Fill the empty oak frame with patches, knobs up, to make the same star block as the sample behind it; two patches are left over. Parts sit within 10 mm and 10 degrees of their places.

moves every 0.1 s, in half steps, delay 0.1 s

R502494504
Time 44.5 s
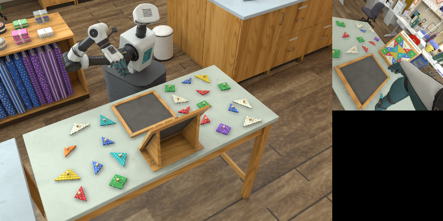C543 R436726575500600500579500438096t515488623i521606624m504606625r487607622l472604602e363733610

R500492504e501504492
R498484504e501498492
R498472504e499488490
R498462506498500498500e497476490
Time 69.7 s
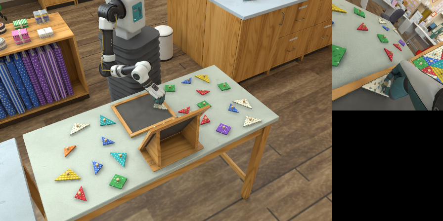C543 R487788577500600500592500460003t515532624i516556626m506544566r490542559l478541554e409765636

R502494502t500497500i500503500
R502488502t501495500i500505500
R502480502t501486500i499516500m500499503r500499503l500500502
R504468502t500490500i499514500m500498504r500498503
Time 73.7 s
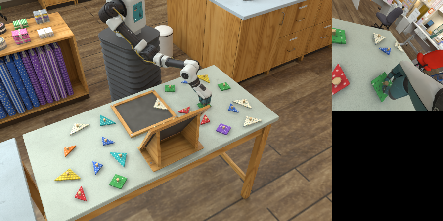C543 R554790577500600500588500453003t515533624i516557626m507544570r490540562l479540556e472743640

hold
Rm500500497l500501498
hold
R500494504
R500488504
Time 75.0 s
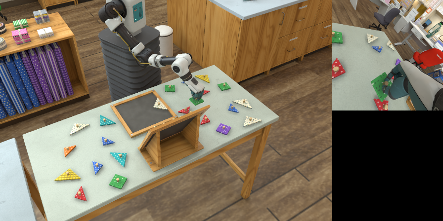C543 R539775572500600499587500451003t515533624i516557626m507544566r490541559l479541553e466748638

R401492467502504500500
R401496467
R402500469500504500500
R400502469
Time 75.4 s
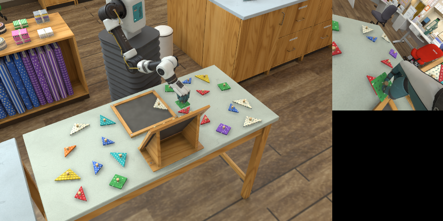C543 R519774564500600500586500449003t515533624i516557626m507544566r490541559l479541553e451755631

R406508470500504500500
R416514474
R435522480500502502500
R457524487
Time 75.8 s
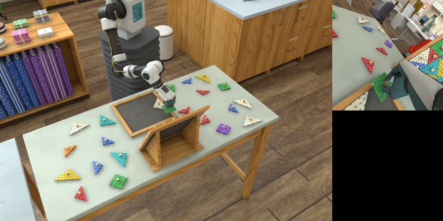C543 R500777558500600500585500447003t515533624i516557626m507544566r490541559l479541553e431758624

R476520494
R490510499
hold
hold
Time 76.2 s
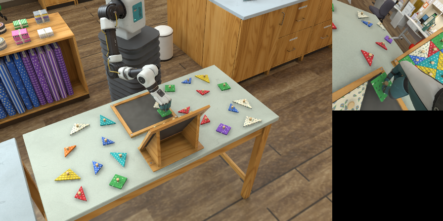C543 R495781556499600500585501447003t515533624i516557626m507544566r490541559l479541553e424759623

hold
R500508502
R498520500
R498526502
R500520502500500498500
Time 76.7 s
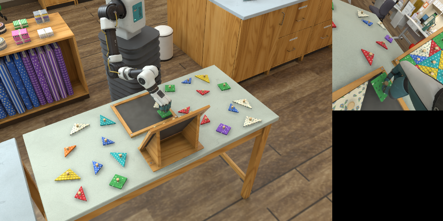C543 R495784556499600500585501447003t515533624i516557626m507544566r490541559l479541553e423759623

R502512504
R504506504
R510502503
R514498501
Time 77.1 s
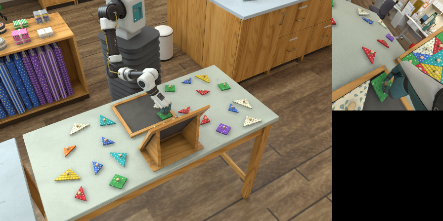C543 R496787556500600500585500447003t515533624i516557626m507544566r490541559l479541553e423760625

R512498501
hold
hold
hold
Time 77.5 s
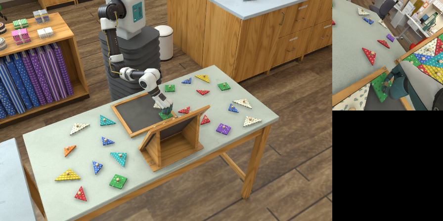C543 R497788556500600500585500447003t515532624i516556625m507544566r490541559l479541553e426760625

Rt500504499i500498499
R502494502t499500500i500501500
Rt500498500i500502500
R500492502t500496500i499504500
R500488502t500490500i499512500m500500502r500500502l500499501
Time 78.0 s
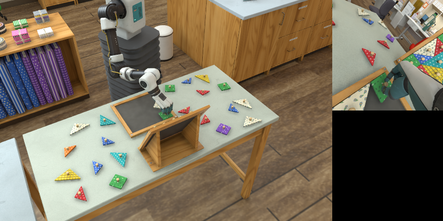C543 R498787556500600500585500447006t515530625i516558625m507544566r490541559l479541553e426759625

R500480502t500488499i499514500m500501503r500499504l500498503
R502468500500502500500t500494500m500501504r500499505
R504458498500504500500m499501504r500499504l501498503
R509464491498508500500i500502500m500500502l500500502
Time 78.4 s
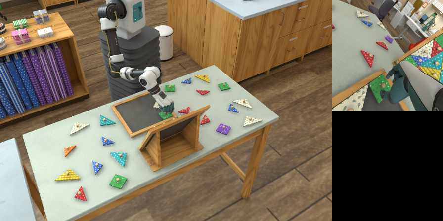C543 R498783555500600500584500446023t515520624i515571625m507545569r490540564l479539556e426759624

R513476487498512500500t500501500m500500502r500500502l500500502
R511488491m500500502
Rl500500502
hold
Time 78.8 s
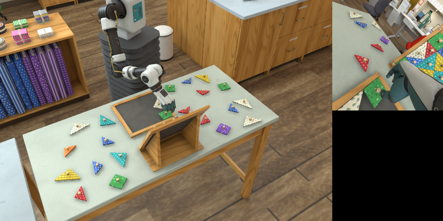C543 R500779553500600500581500441023t515521625i515573625m506545572r490540566l478539558e430757623

Rm500499501
hold
Rm500499501 B502501502
Rm500500501 B508505508
B516511518
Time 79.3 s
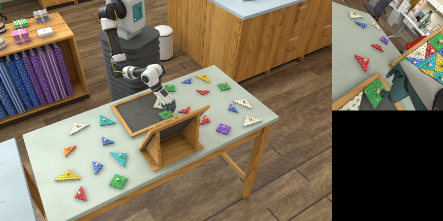C543 R501779553501600500581499442022t515521625i515573625m506544574r490540566l478539560e431757623

B525517527
B532522534
B538526540
B541529544
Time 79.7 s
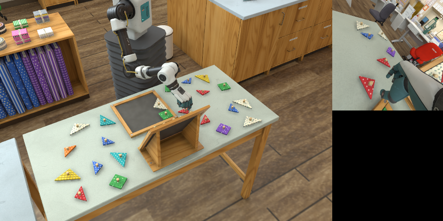C543 R528779559501600500586499449023t515521625i515573625m506544574r490540566l478539560e449757622

B543531546
B543531547
B541529546
B538527542
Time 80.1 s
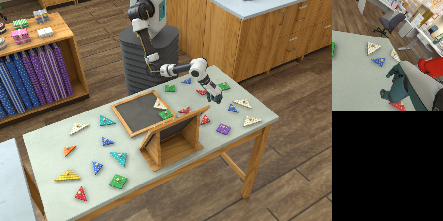C543 R571779572500600500592500462023t515521625i515573625m506544574r490540566l478539560e483758623

B533523536
B526518529
B520514522
B512508513
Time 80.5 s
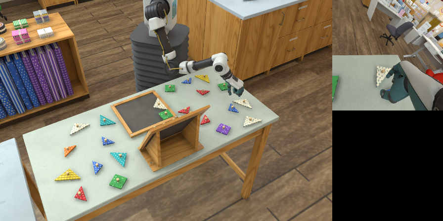C543 R600779585500600500596500472023t515521625i515573625m506544574r490540566l478539560e509758627

hold
hold
hold
hold
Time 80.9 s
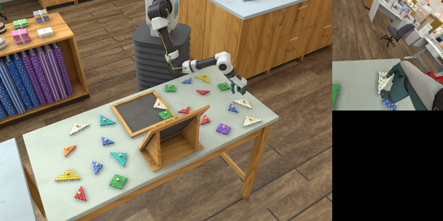C543 R603779587501600500596499473023t515521625i515573625m506544574r490540566l478539560e514758628

hold
hold
hold
hold
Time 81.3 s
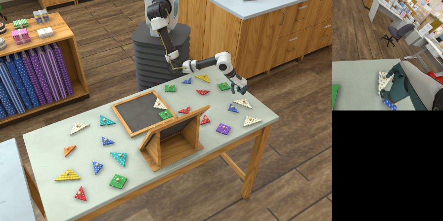C543 R604779587500600500596500473023t515521625i515573625m506544574r490540566l478539560e514757629

hold
R508492497500506500500
R519490491500514500500
R533492486500522500500
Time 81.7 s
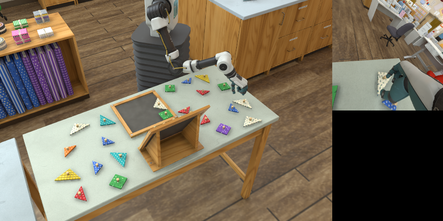C543 R605779586500600500595500470023t515521625i515573625m506544574r490540566l478539560e515757629

R537500481500526500500
R533508484500522500500
R523510488498516500500
R510506495
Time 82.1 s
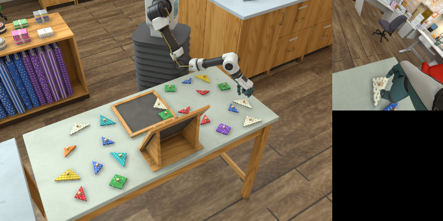C543 R612780583500600501590500456023t515521625i515573625m506544574r490540566l478539560e524754631

hold
R498496502500502500500
hold
hold
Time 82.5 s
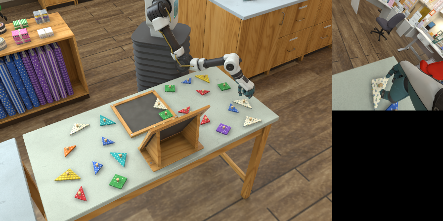C543 R613781582500600500588500453023t515521625i515573625m506544574r490540566l478539560e525754632

R500516502t500506500i500495500
R500532502
R500538502i500495500
R500528502t500505500i500495500
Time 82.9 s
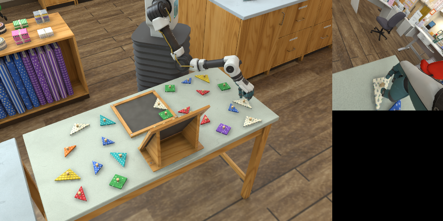C543 R613785582500600500588500453016t515526625i515569625m506544574r490540566l478539560e525754633

R498518502t500505500i500495500
R498510502t500505500i500495500
Rt500505500i500495500
Rt500505500i500495500
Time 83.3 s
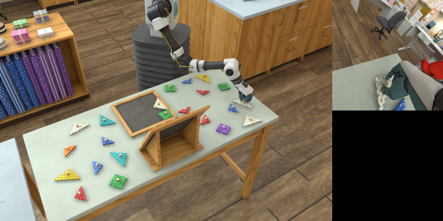C543 R613789582500600500588500453007t515531625i515563626m506544574r490540566l478539560e525755633

Rt500505500i501494500
Rt500505500i501494500
Rt500503499i500496499
R498494502t501506497i501494497m500500497r500500498l501501498
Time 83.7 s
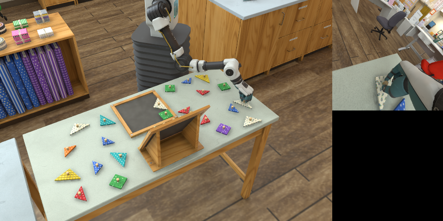C543 R613789582500600500588500453002t515534625i516559627m506544574r490540566l478539560e525755633

R498490502r500500497
R498480502t500509498i501492498m500500497l501500497
R498470502m500500497r500500497l500500498
R498460502
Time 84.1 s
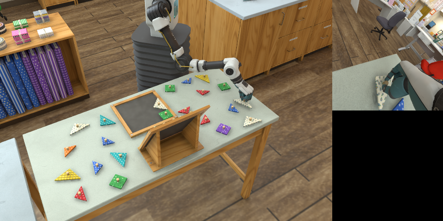C543 R613787582500600500588500453002t515535624i516559626m506544571r491540563l479539557e525755633

R500452502t501508498m500500497r500500497l500500498
R500450502
R500458504
R498472504m500500498r499501499l500501499
